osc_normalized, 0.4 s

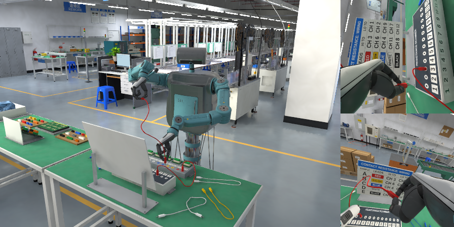R 605 -6 464, 13 40 -91, 94 -34 -2, 1, tips 19 35 106, 19 56 108, 6 45 62. L 657 198 177, 37 45 -81, -81 59 -4, 0, tips 15 -37 124, 16 -58 125, 7 -45 63. Base. Camera 1754 977 832, -79 -54 -28, -56 83 1

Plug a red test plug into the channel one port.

[0.127, 0.005, -0.292, 0.249, 0.290, 0.042, 1.00, 0.000, 0.000, 0.000, 0.000, 0.000, 0.000, 0.000, 0.000, 0.000, 0.028, 0.061, -0.308, 0.000, 0.000, 0.000, 1.00, 0.000, 0.000, 0.000, 0.000, 0.000, 0.000, 0.000, 0.000, 0.000, 0.000, 0.000, 0.000]
